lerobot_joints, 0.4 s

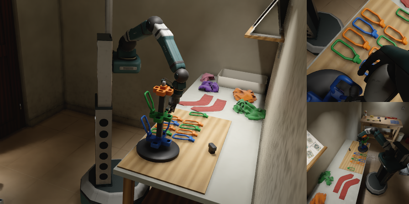R joints 66 55 79 56 -119, 244 -512 1044, -42 -35 -84, 44 73 -52, 15, tips 17 26 106, 18 68 108, 6 43 74. Torso joints 848. Base. Camera -153 -1931 1727, 20 90 -39, 98 -18 7
{"j1.pos": 66.3, "j2.pos": 54.7, "j3.pos": 79.5, "j4.pos": 55.7, "j5.pos": -119.4, "grip.pos": 15, "thumb_x.pos": 17.3, "thumb_y.pos": 26.1, "thumb_z.pos": 106.3, "index_x.pos": 17.7, "index_y.pos": 68.0, "index_z.pos": 107.9, "middle_x.pos": 6.5, "middle_y.pos": 43.2, "middle_z.pos": 73.7, "t1.pos": 848.2, "forward.pos": 0.0, "left.pos": 0.0, "turn_left.pos": 0.0}

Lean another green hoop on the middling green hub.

{"j1.pos": 58.1, "j2.pos": 53.0, "j3.pos": 86.2, "j4.pos": 54.5, "j5.pos": -124.4, "grip.pos": 15, "thumb_x.pos": 17.3, "thumb_y.pos": 25.8, "thumb_z.pos": 106.4, "index_x.pos": 17.7, "index_y.pos": 68.0, "index_z.pos": 107.9, "middle_x.pos": 6.5, "middle_y.pos": 43.5, "middle_z.pos": 73.5, "t1.pos": 848.2, "forward.pos": 0.0, "left.pos": 0.0, "turn_left.pos": 0.0}
